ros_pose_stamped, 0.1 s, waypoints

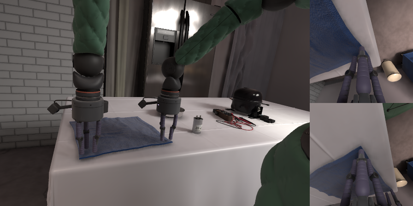R 528 152 31, 0 0 -100, -99 -12 0, 28. L 491 421 32, 0 0 -100, -99 -12 0, 27. Camera -34 449 295, 89 -39 -22, -38 -92 9
right_pose: {position: {x: 0.5284, y: 0.1519, z: 0.0310}, orientation: {x: -0.748, y: 0.664, z: 0.001, w: 0.002}}
right_gripper: {position: 0.0277}
left_pose: {position: {x: 0.4907, y: 0.4206, z: 0.0316}, orientation: {x: -0.748, y: 0.664, z: 0.001, w: 0.000}}
left_gripper: {position: 0.0270}

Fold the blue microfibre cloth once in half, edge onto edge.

right_pose: {position: {x: 0.5308, y: 0.1503, z: 0.0190}, orientation: {x: -0.748, y: 0.663, z: -0.001, w: 0.001}}
left_pose: {position: {x: 0.4928, y: 0.4223, z: 0.0195}, orientation: {x: -0.748, y: 0.664, z: 0.001, w: 0.000}}
